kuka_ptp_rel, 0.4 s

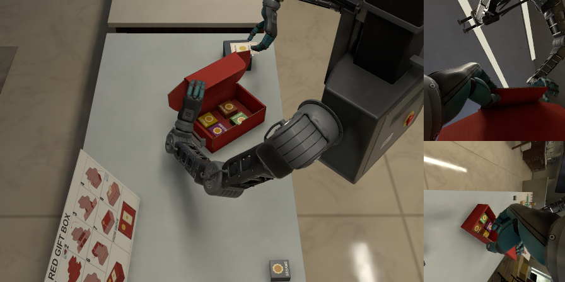R joints 57 47 -56 75 108 -91 -156, 573 -241 247, 41 53 -74, -91 33 -27, 33, tips 15 23 124, 21 71 125, 4 71 125, -12 72 122. L joints 29 13 -41 46 -2 86 25, 565 46 233, 51 -84 19, 30 -4 -95, 0, tips 16 -39 123, 21 -51 126, 5 -51 125, -13 -50 123. Torso joints 449. Base. Camera -315 910 1416, 44 -46 -77, -72 -70 1

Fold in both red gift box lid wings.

R: PTP_REL {A1 0.08, A2 -0.06, A3 -0.01, A4 -0.15, A5 -0.03, A6 -0.06, A7 -0.06}
L: PTP_REL {A1 -7.52, A2 8.03, A3 0.56, A4 20.96, A5 3.40, A6 -21.58, A7 8.01}
L: SET_thumb({thumb_x -3.4, thumb_y 32.5, thumb_z 15.5})
L: SET_index({index_x 2.2, index_y -23.7, index_z 10.8})
L: SET_middle({middle_x 0.7, middle_y -10.8, middle_z 4.8})
L: SET_ring({ring_x -1.6, ring_y -10.2, ring_z 3.6})
